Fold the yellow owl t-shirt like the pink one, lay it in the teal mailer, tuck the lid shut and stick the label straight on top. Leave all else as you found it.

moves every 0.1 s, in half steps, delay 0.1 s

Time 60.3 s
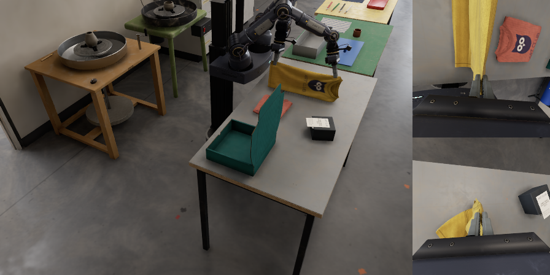C540 R676766687516589458454469417005e598679727 L595767732485595473454469417004e632666805

R505508512 L505510512e510506503
R506512514 L506514514e508504506
R507518517499500502500 L506518519497500501500e506502506
R509522521497500501500 L509522521e508502506
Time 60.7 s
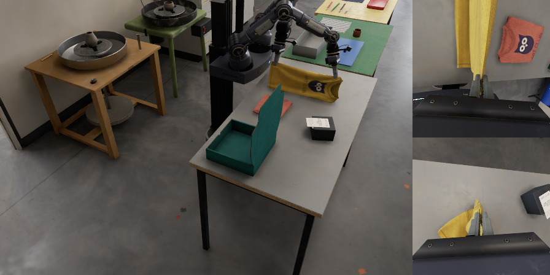C540 R678768689516589458454469417005e599681728 L597770734485595473454469417004e633667806

R512526524497500501500 L514524525
R513528527 L513528527
R513526527497500501500 L513528527497500501500
R513528527 L513530527
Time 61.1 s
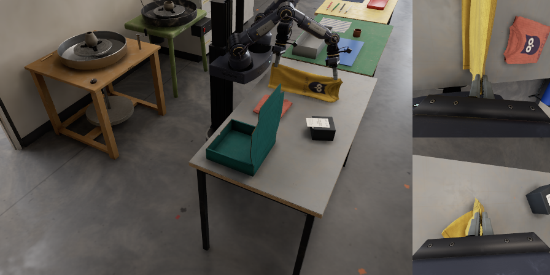C540 R680774693515589457454467417005e603685731 L599775739484595472454468417004e635667807

R514528525 L514528525
R514528525 L512528524497500501500
R513528527497500501500 L513528527
R512530529 L513530527497500501500
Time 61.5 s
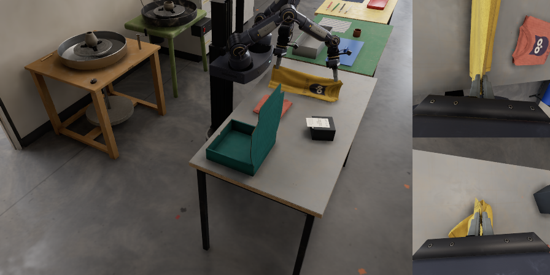C540 R683779698515589456454467418005e607689735 L602781744484594471454467418004e636668808

R513530527497500501500 L513530527
R512530524497500501500 L513530527497500501500
R514528525497500501500 L513530527
R513528527497500501500 L513530527497500501500
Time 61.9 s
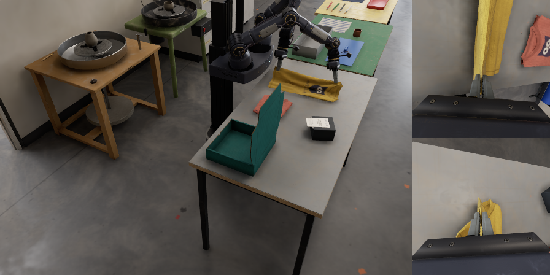C540 R686787705514588454455465418005e611695739 L606788750483593469455465418004e636668807

R514528525497500501500 L512530524497500501500
R514528525497500501500 L513530527499500502500
R513530527 L513530527499500502500
R513528527 L513528527497500501500
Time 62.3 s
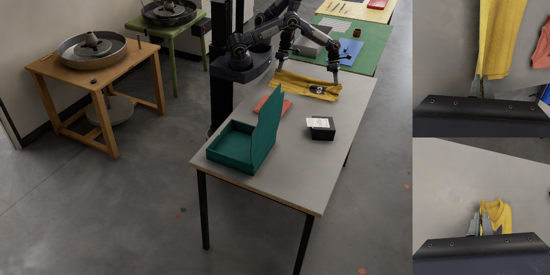C540 R690793710513587453455463419005e614703743 L609794756482593468455463419004e634668802

R510526524497500501500 L512526524497500501500
R509522521 L509524521e488510464
R508520518 L510520519e492512468
R506514514 L506514514e499510477
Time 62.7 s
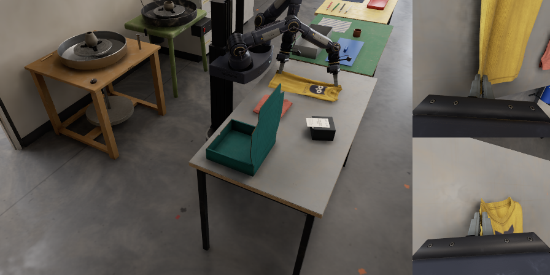C540 R692799715512587452455461419005e616710746 L611800760481592466455461419004e630670795

R505512512 L505512512e504510484
R502508508 L502510508e503510490
R500504504499500502500 L500506504e505506496
L498500504
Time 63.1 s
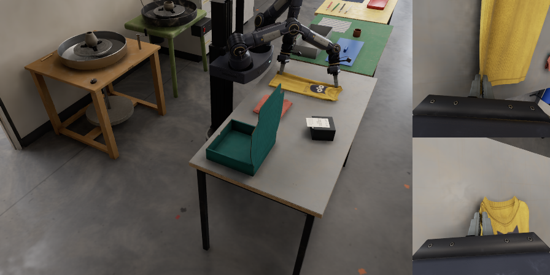C540 R694802718512587452455461419005e618713747 L613803763481592466455461419004e630671791

hold
hold
hold
hold
R497498501500500500513 L498498499498500499514
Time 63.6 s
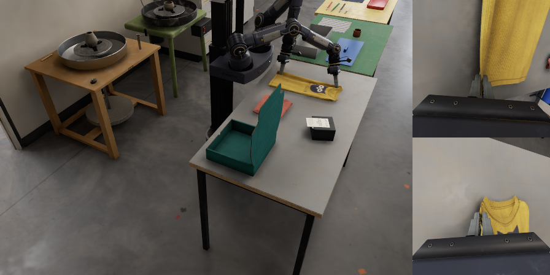C540 R694802718512586451455461420005e618714748 L613803764481592466455461419004e630672791

R497496501500500500521 L498498499498500499522
R499492502 L497494501
R499490502500500500520 L499492502500500500530
R501488503 L500490504
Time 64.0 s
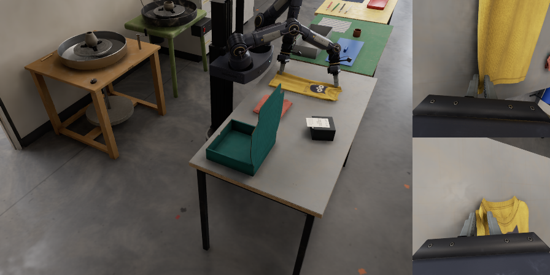C540 R694802719512587451455461420032e618714748 L613803764481592466455461419019e630671791

R500490504500500500508 L500490504500500500516
R501488507501500498500 L501488507502500501500
R502486508504500497510 L502488508503500499510
R505482512507500495500 L503484511509500496500
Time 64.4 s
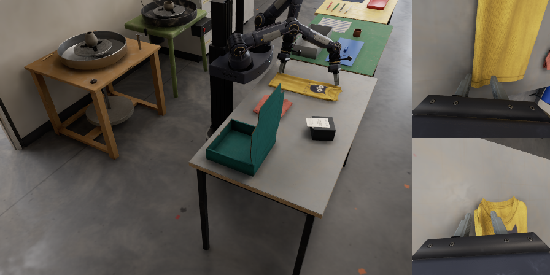C540 R695800720512587452455462419049e617713748 L614800765481592467455462419049e632670796

R505478512511500492500 L501480512513500493500
R505470512516500491500 L508474511515500490500
R503464511519500490500 L506468510517500489500
R501460507523500487500 L502462508521500486500
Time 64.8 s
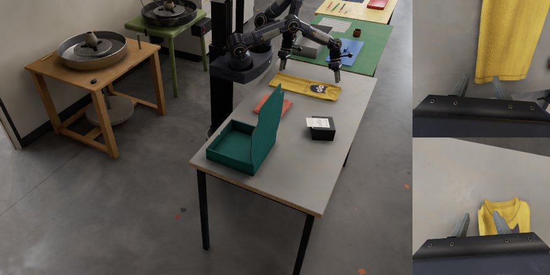C540 R696795722517590460453472416052e616708746 L615796768486596475454472416052e639670811

R500458504524500485500 L498458504524500485500
R498460499523500487500 L496462500524500488500
R496462498523500487500 L495464497522500489500
R496474495516500491500 L496476498515500492500
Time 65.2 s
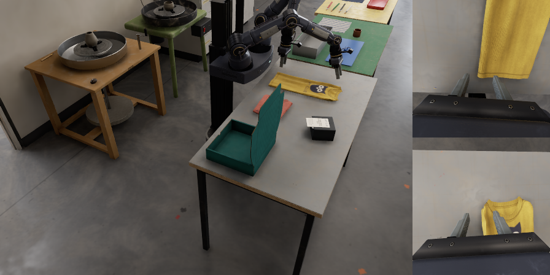C540 R697786723526593475452490413052e612697739 L616788768496600492452491413052e637667817

L496490498
L497498501503500499500
hold
hold
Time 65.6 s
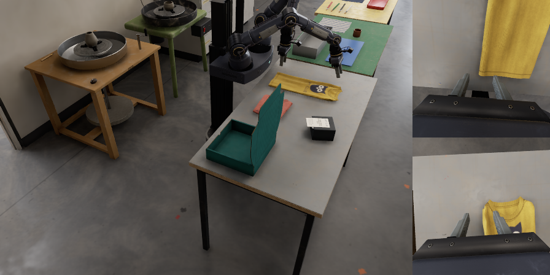C540 R696784723528594480452496413052e609694734 L615785768498600497452497412052e635666815

R497498501500500500506 L498500499500500500506
R495496497500498500500 L500500500500502500500
R491496491500496500500 L504498500500506500500
R485492478501492503500 L508494502498510499500
R478490470500486504500 L514492503498512499500
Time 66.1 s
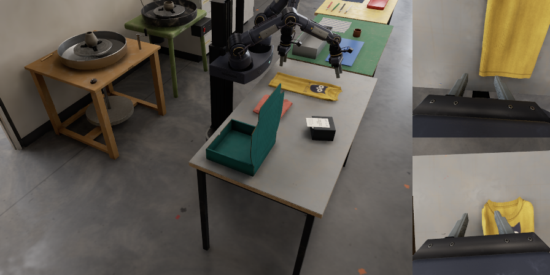C540 R696784722529594481453496412058e609693734 L616785768498600497450496413058e635666816

R472488460500480504500 L520492501498518499500
R463486451500478504500 L525492500498524499500
R457486445499474506500 L528492499498526499500e519510524
R452486445498470508500 L530490498498528499500
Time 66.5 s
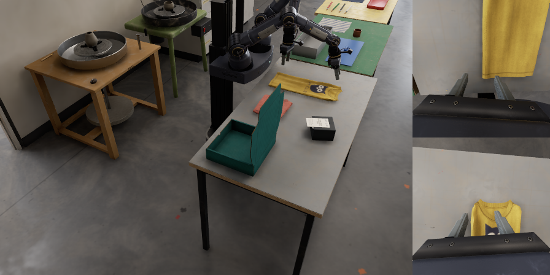C540 R690782713528595484465495407058e605689725 L620784768498600496439496421058e637667820

R450488448500470509500 L533492497498532499500
R450490453501470507500 L532494495499532497500
R451492456501468507500 L531494494499532497500
R451494465498468508500 L530496491498530499500
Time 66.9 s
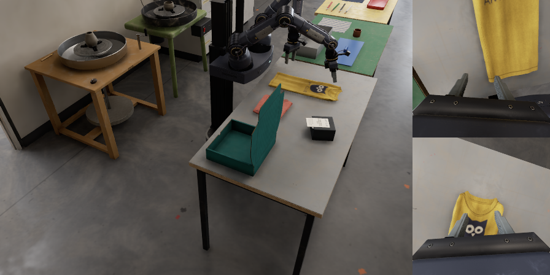C540 R681780702525596490486493401058e598684714 L627782768498600495423495436058e640669825

R453496473498470508500 L530496491498530499500
R456496481500470509500 L530498491498532499500
R457498491500468509500 L530498491498532499500
R461498502501468507500 L529498488498532499500
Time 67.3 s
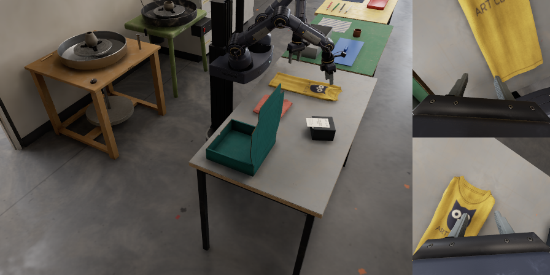C540 R671779696522597494509492401058e591682706 L634782766497600495411495455058e643671827

R463500510500468504500 L529498488496532498500
R463502514501468503500 L529500488496532498500
R462506516503466504500 L527504483495534497500
R461510518504466502500 L526506477494536499500e529530502
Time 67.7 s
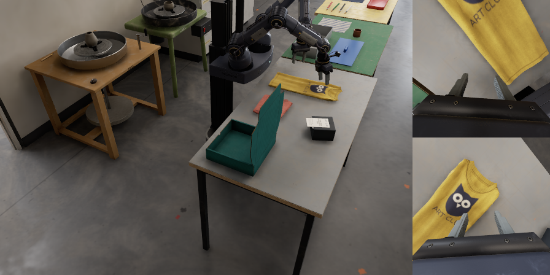C540 R663779697519598499533493406058e586680701 L641782763496600494403495478058e647675828

R457514520504466502500 L522510471494536499500e532534495
R456516522504466502500 L521514468494534499500e531534489
R455520526504466502500 L518518462493536496500e529536479
R454524527502466501500 L515520458493536496500
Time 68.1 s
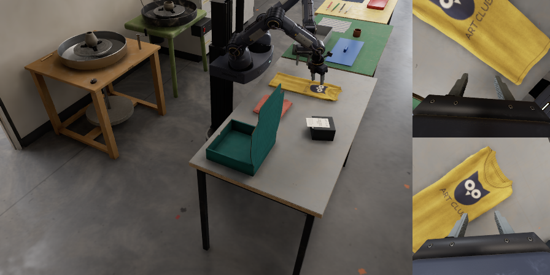C540 R655782701516598506556496417058e581679697 L646784758495599490400495504058e653681827

R453526532501466503500 L515522456494536499500
R453528534503466504500 L516524454494536499500
R455528533504468502500 L513526455494532499500
R458526532502472501500 L509524457495528497500
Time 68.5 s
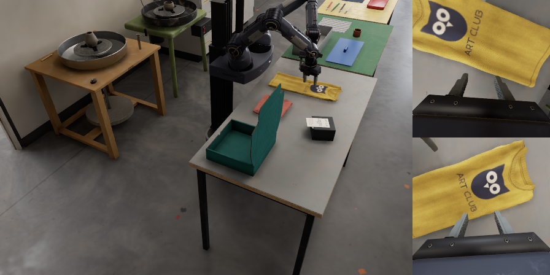C540 R646788707512599511574498433058e579679694 L650789748493599488405497530058e659690822

R466522529502478501500 L506518463495524497500
R473516524502482501500 L506514472495520497500
R483512516502488501500 L502508483496512500500
R488506510500492500500 L501504489498506499500
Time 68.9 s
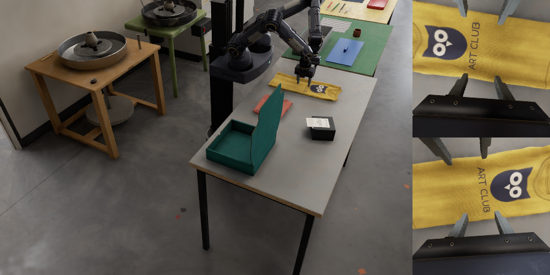C540 R638793713510598514585500447058e578680692 L652793740492599486412500547058e663696816

R494502506 L500502496500502500500
R496500503 L498500499500502500500
hold
L499498502
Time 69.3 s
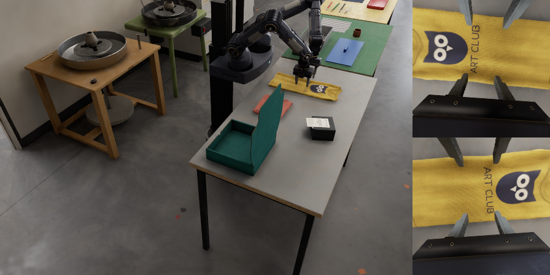C540 R637794714509598515587500450058e578680692 L652794739491598485414500550058e663698815

hold
R499500502 L499500502
R499502502 L499504502
R497508501 L497508501
R498512499 L497512501
R498516499 L498516499
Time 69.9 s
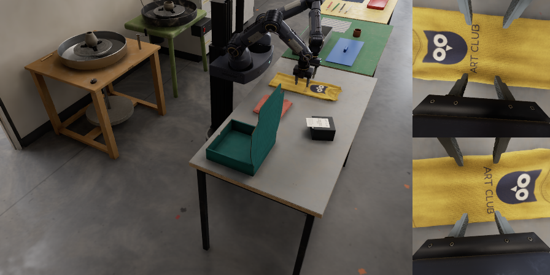C540 R637795714509598515587500450058e579681692 L652795739491598485414500550058e664698815

R500520500 L500520500
R497524501 L499524502
R497524501 L497524501
R497524501 L497524501
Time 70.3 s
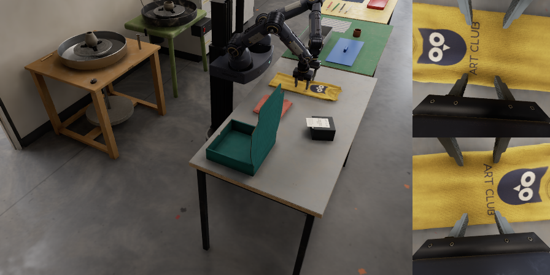C540 R637799714509598515587500450058e581683692 L652800739491598485413500550058e664700814

R499522502 L497520501e507520495
R499518502 L497518501
R500514500500500500500 L500514500
R498510499 L500510500
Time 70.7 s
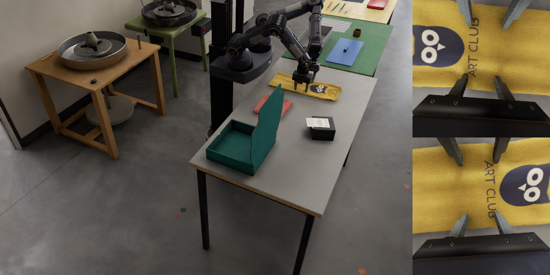C540 R637804714509598515587500450058e584686691 L652804739491598485414500550058e666704813

L497506501
hold
hold
R498502499500500500492 L499504502500500500492
hold
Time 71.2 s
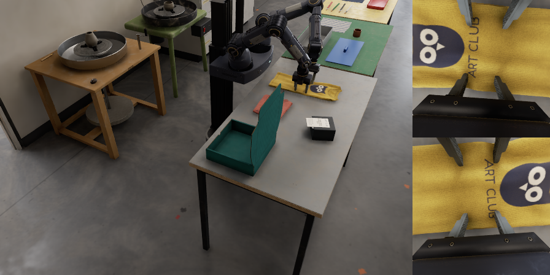C540 R637805714509598515587500450058e584687691 L652805739491598485414500550058e666704812

hold
hold
R497502501500500500495 L497504501500500500495
hold
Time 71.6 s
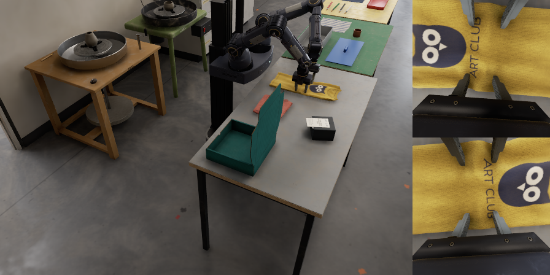C540 R637805714509598515587500450045e584687691 L652805739491598485414500550046e666704812

R497502501500500500494 L497504501500500500494
hold
hold
hold
R499502502500500500494 L497504501500500500494
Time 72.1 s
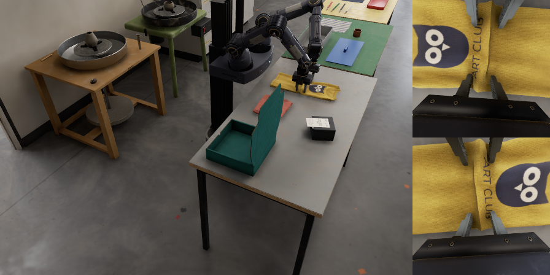C540 R637805714509598515587500450040e584687691 L652805738492599485413500550040e666704812

hold
hold
hold
R497502501500500500494 L498504504500500500494
hold
